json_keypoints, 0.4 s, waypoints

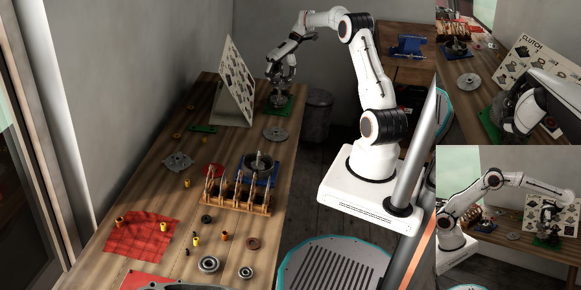R 554 -350 140, -18 15 -97, 70 71 -2, 13, tips 24 42 155, 25 89 157, 9 64 89, -15 61 79, -31 59 72. Base. Camera -31 1226 1008, 40 -70 -59, -86 -51 1
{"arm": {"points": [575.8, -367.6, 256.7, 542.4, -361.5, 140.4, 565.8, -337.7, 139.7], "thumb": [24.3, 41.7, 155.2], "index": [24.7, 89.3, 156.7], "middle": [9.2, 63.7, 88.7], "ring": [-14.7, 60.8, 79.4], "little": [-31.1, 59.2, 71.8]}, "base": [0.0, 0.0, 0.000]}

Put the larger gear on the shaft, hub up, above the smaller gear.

{"arm": {"points": [575.6, -368.0, 210.6, 546.9, -357.3, 94.2, 561.0, -343.0, 93.8], "thumb": [26.1, 60.1, 146.1], "index": [28.1, 71.5, 147.3], "middle": [9.2, 63.7, 88.6], "ring": [-15.1, 61.3, 79.0], "little": [-30.4, 59.1, 71.8]}}
